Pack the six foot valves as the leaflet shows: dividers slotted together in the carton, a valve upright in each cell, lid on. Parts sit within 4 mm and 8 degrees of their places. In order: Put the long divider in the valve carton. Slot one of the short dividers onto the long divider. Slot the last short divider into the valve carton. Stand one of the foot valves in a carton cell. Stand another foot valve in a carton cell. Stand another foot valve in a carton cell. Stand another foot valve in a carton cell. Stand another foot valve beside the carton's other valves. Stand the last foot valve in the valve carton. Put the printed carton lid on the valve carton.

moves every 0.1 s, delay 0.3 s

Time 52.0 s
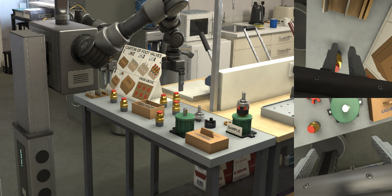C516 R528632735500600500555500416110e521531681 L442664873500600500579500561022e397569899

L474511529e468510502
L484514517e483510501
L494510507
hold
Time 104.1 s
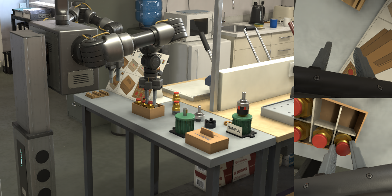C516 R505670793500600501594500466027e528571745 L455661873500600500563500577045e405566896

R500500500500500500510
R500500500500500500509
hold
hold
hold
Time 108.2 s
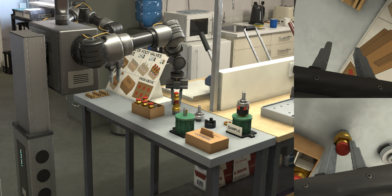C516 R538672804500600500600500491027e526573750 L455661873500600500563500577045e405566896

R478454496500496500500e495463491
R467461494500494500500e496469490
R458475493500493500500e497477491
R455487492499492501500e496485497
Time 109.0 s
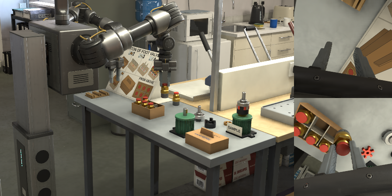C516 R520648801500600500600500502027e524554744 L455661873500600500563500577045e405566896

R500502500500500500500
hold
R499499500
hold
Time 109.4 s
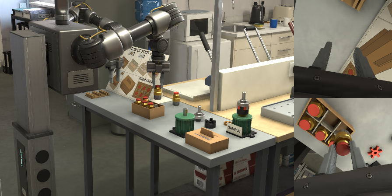C516 R514650800500600500600500507027e524555745 L455661873500600500563500577045e405566896

hold
R500507499
R500516499499500499500
R500521499
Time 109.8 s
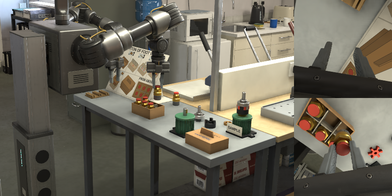C516 R513650800500600500600500507027e524555745 L455661873500600500563500577045e405566896

R500521500
R500520500
R500519500
R500515500
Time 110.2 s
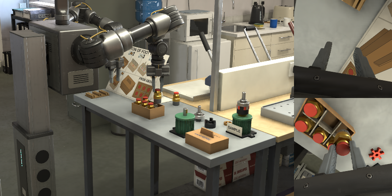C516 R513656800501600499600499507027e524559747 L455661873500600500563500577045e405566896

R499513499
R500512500
R500514500
R500512500e500505502
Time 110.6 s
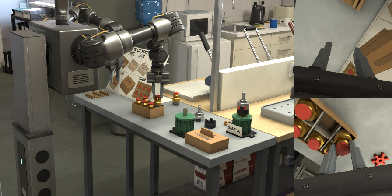C516 R514664800500600499600500507027e525565748 L455661873500600500563500577045e405566896

R499509499
R499504499
hold
hold
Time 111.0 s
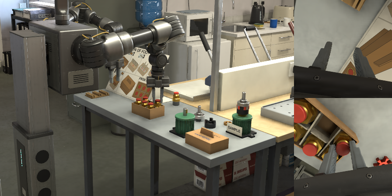C516 R514670800501600499600499507027e525569749 L455661873500600500563500577045e405566896

R500500500500500500510
R500500500500500500509
hold
hold
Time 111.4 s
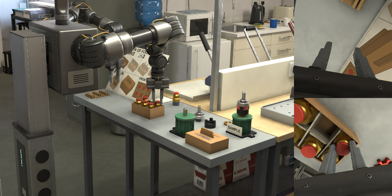C516 R514671800501600499600499507027e525569749 L455661873500600500563500577045e405566896

hold
hold
R500489500 L500489500
R500476500 L500476500
R500461499 L500461500
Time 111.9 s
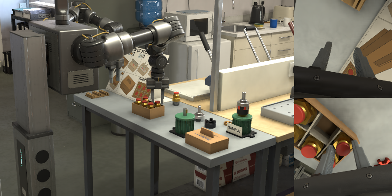C516 R514671800501600499600499507036e525569750 L455661873500600500563500577045e405566896

R499453499 L499453499
R500457499 L500458499e492468492
R500468500 L500469499e495470490
R500484501 L500484500e498481493
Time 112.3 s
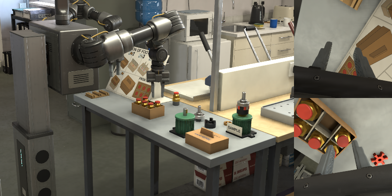C516 R514659800501600499600499507036e525563748 L455650873500600500563500577045e403561895

L501494500
hold
hold
hold
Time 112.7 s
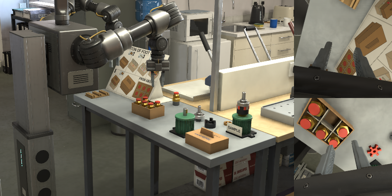C516 R513648800501600500600499507036e523554745 L455639873500600500563500577045e400550892

R500499499 B503500495
L500500500 B512500481
B523499463
R505503500 L505502501 B529499452
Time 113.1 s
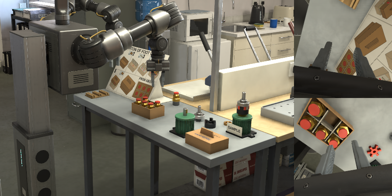C516 R513648800501600499600499507036e523554745 L455639873500600500563500577045e401550892

L507502500 B527499456
B518499469
hold
R491495499 L490497499
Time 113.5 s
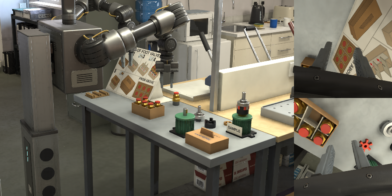C516 R527648793501600499600499497036e530554738 L477639871500600500571500570045e420550896

hold
hold
hold
hold
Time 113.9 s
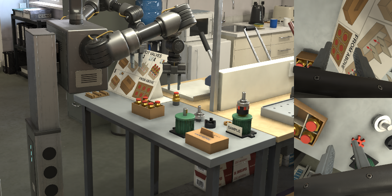C516 R532648789500600499600500492036e533554732 L484639869500600500574500567045e433549896

hold
hold
hold
R498499500
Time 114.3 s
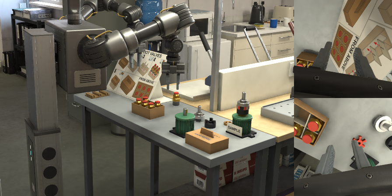C516 R532649789500600499600500493036e533554733 L485639870500600500574500568045e432550896

R502501499500500500509 L501501499500500500511
R505499490 L502502490500499500500
R507496479 L500503477500497500500
R510491464 L499504461500495500500
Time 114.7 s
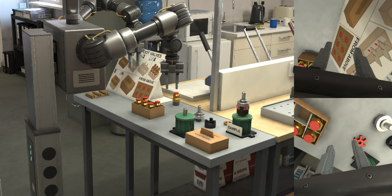C516 R531648789501600499600499493036e533554733 L483639870500600500574500568045e432550896

R513489452 L502506448500492500500
R516488446e508489447 L508509443500490500500e540499475
R518490445e505489445 L514512443500488501500e544500470
R518489446500500501500e502491444 L520513446500486500500e546504466
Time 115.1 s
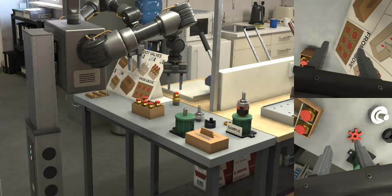C516 R534646782501600499600499493045e536553725 L483640861500600500571500571056e437550894

R516489447e499494445 L524514449499485500500e544509465
R515488447e496495446 L527515452499483500500e543512463
R515489449500500500500e494496449 L531516456499483500500e539516462
R513491457 L537517460500482499500e536517462
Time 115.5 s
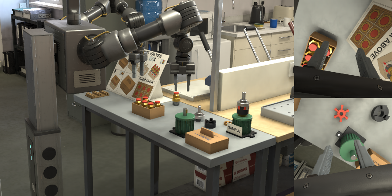C516 R540642759500600500600500493045e538549702 L488645838500600501558499582056e454550882

R510494468 L541517467500482499500e531518463
R505496483 L543516483500483499500e523517471
L545515499499484500500e517518479
L542512516499488499500e510514488
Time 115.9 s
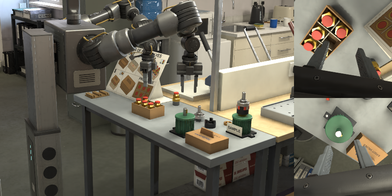C516 R547637737500600501600500493045e535547681 L503652817500600500533500594056e471556865

L536509527500491499500
L530505533500494499500
L526503535500496499500
L523502535500497499500
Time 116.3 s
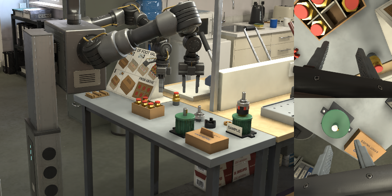C516 R548637734500600500600500493045e534547677 L521658817499600500513500599056e479563855

L522502536
L521504536501498500500
R500500500 L520506534501498500500
L516511527
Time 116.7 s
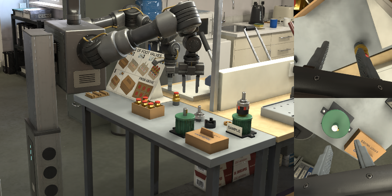C516 R547636734500600500600500493045e534547677 L532660831500600499507501600056e480567856

L511515518500499499500
L505512509
hold
hold
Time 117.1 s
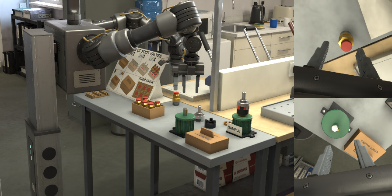C516 R548636734500600500600500493045e534547677 L539663844499600500505500600056e481571854

hold
hold
L501506500
L501512500
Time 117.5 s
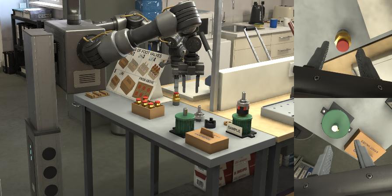C516 R547636734500600500600500493045e534547677 L540665845500600500504500600056e482574853

L500515500e502506497
L500514500e502506497
L500508500
hold
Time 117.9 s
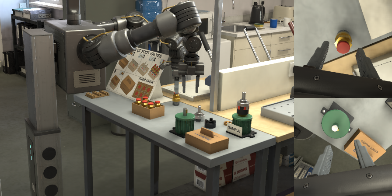C516 R548636734500600500600500493045e534547677 L541669845500600500504500600056e482576853

hold
L499500500
hold
hold
L500500500500500500460
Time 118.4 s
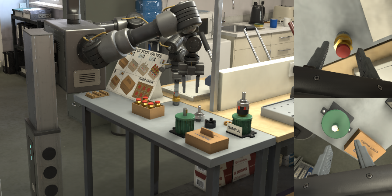C516 R548637734500600500600500493045e534547677 L541672845500600500504500600056e483577852

L500500500500500500460
L500500500500500500460
L500500500500500500461
hold
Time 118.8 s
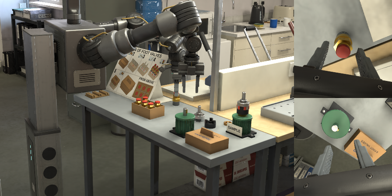C516 R547636734500600500600500493045e534547677 L540672845500600500504500600053e483577853

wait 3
L499490500
L499478499
L496466496500503500500
L491461492500506500500
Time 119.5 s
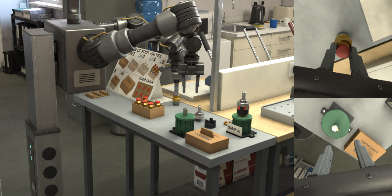C516 R547636734500600500600500493045e534547677 L540672845500600500504500600027e483577852

L485462485500511500500
L480467479500516500500
L477476476500519500500
L476484475500519501500e491478503
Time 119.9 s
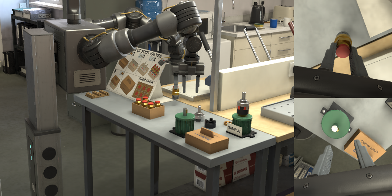C516 R548637734500600500600500493045e534547677 L539660843500600500508500600027e481569855

L476490474500519501500e493482501
L475493473500519501500e494486501
L475495474500520500500e495488501
L475496475500519500500e496489499
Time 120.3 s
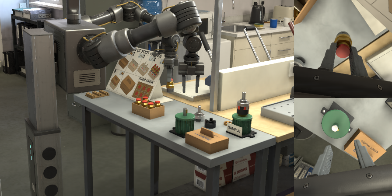C516 R547636734500600500600500493045e534547677 L530650834500600500533500595027e476558858

L475496474499519501500e497490497
L476497474499519501500e498491496
L476499474500520500500
L477501476500518500500
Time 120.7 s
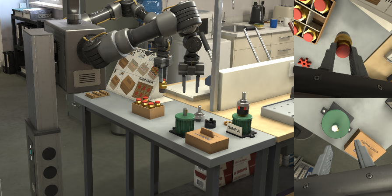C516 R548636734500600500600500493045e534547677 L519648823500600501558499582027e474552858

L481504480500515500500
L487506486500510500500
L494506493500505500500
L498504498
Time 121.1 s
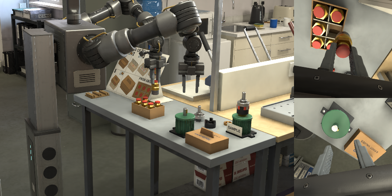C516 R548636734500600500600500493045e534547677 L509647813500600500578500563027e474550856

L499502500
hold
hold
hold
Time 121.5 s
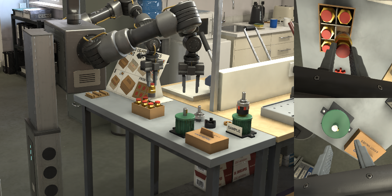C516 R548636734500600500600500493045e534547677 L506650809500600500583500555027e475551854

L500508500500500501500
L501517500
L501521500500500501500
L500521500
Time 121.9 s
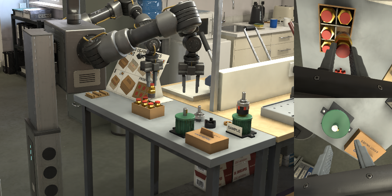C516 R547636734500600500600500493045e534547677 L506650809500600500583500555027e475551854

L499520500e505513499
L499519500e505512498
L500515500e504510498
L500513500
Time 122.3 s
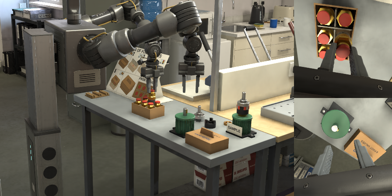C516 R548637734500600500600500493045e534547677 L506659809499600500583501555027e478557854

L500512500
L500513500
L499512500
L499509500
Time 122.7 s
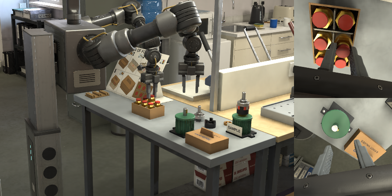C516 R548637734500600500600500493045e534547677 L506666809499600500583501555027e480562853

hold
hold
L500500500
hold
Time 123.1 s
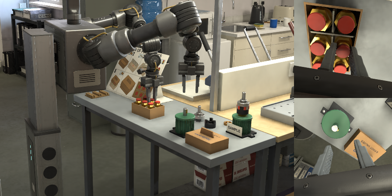C516 R548636734500600500600500493045e534547677 L506671809499600500583501555027e481566853

hold
L500500500500500500510
L500500500500500500509
hold
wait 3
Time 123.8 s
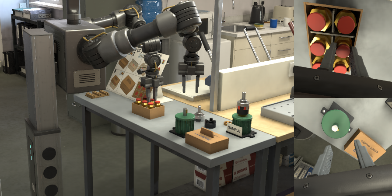C516 R547636734500600500600500493045e534547677 L506671809499600500583501555028e481566853

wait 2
R503503495500497500481 L499490500
R506507489500493500500 L498479502
R509513481500489500500 L490470512500500499500
R511516475500486500500 L480469523500500499509e478471525
R513518472500484500500 L472477534
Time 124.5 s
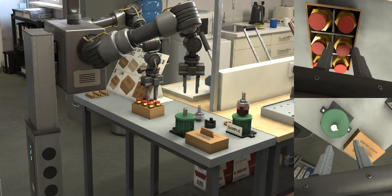C516 R548637733500600500600500496034e534547677 L506668809499600500583501555036e481565853

R514519472500483500500 L467489540
R514520472500482500500 L465498543
R515519473500482499500 L465502542
R514520471500483499500 L464504542e465499538
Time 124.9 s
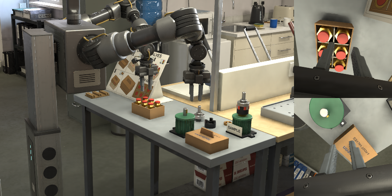C516 R553644722500600500599500517026e534552669 L497658820500600500583500555036e473555862

R514521471500483499500e498519482 L464504542
R513523472500483500500e498519483 L465503542
R513524474500484500500e499522485 L465504542e453515541
R510523481499488499500e500522489 L465504542e449519539
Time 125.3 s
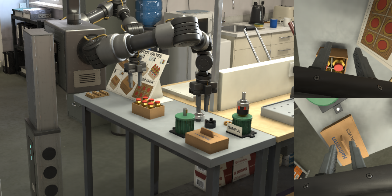C516 R559653710500600500591500541026e533558661 L483658838500600500583500555045e459555880

R506519489499493499500 L464504543e445520536
R502510496 L465504542e443519531
L466504540
R500500500 L472503532
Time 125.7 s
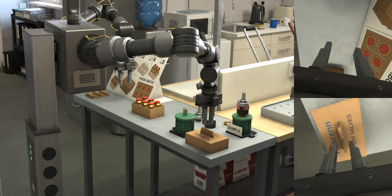C516 R564663701500600500581500558026e532567655 L469660855500600500583500555045e440559896

R500500500 L481502523
L491501511
hold
hold
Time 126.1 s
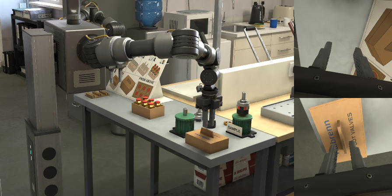C516 R564664700500600500581500559026e533569655 L456661871500600499583500555045e417566907

hold
hold
hold
R498509502500499500500
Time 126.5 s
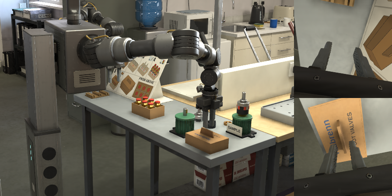C516 R564664700500600500581500559026e533569655 L455661872500600500583500555045e413567908

R497518503e503515500
R498522502e503518499
R500519501e502514499
R500512500
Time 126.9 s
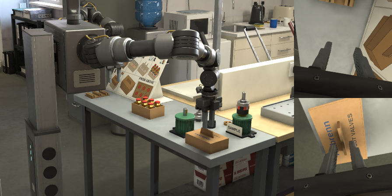C516 R563667701500600500580500560026e533570655 L455661872500600500583500555045e413567908

hold
hold
hold
hold
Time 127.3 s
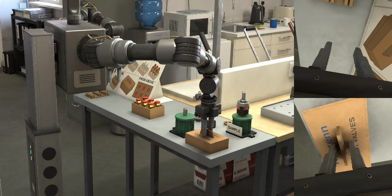C516 R563673701500600500580500560026e534576656 L455662872500600500583500555045e413567908

R500500500500500500474
hold
hold
hold
hold
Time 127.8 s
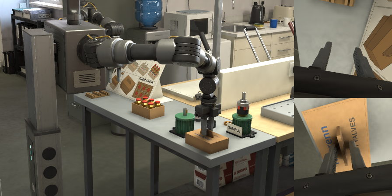C516 R563673701500600500580500560025e534576656 L455661872500600500583500555045e413567908

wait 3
R500489500
R500476500
R499461502
R497452503
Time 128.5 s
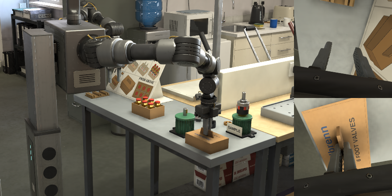C516 R563673701500600500580500560005e534576656 L455662872500600500583500555045e413567908

R495446507e494471500
R492446512e494464506
R489449519e494461511 L500500501
R484454526500499501500e494460517
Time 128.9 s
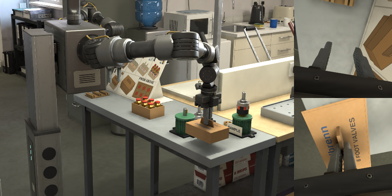C516 R563659702501600500580499560005e532569654 L455661872500600500583500555045e413567908

R479465535e498466523
R474478542e503476528
R472490546500499500500e507485533
R472496547e508489536
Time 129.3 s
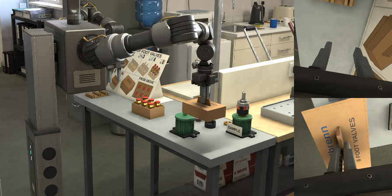C516 R559638709501600500580499560005e529554657 L455662872500600500583500555045e413567908

R471499548
R471500548500499501500
R470501549
R470500549e504493546
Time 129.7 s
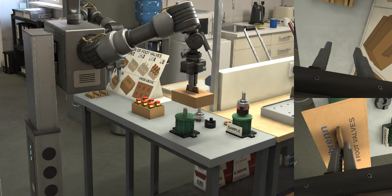C516 R549632725501600500579499561005e532546671 L455662872500600500583500555045e413567908

R470500548501499500500e500492547
R471500547
R471500548
R471500548500499500500
